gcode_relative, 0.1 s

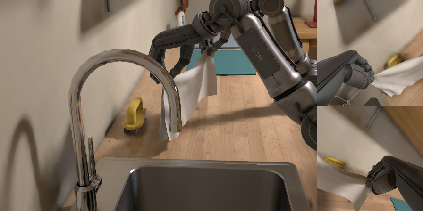R 698 -327 210, 36 -10 -93, 89 -26 38, 0, tips 19 51 146, 25 68 149, 5 66 148, -15 62 145, -33 65 130. L 790 -10 219, 24 -12 -96, -93 27 -26, 0, tips 19 -52 146, 25 -67 148, 5 -69 148, -15 -65 145, -33 -67 130. Camera 653 1013 527, 15 -92 -35, -99 -14 -4

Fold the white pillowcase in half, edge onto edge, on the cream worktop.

T1 G91 G1 X12.1 Y-4.5 Z-1.2 A0.2 B0.4 C-0.3 S0.0
T2 G91 G1 X14.5 Y-3.6 Z-1.1 A0.1 B-1.0 C-0.2 S0.0
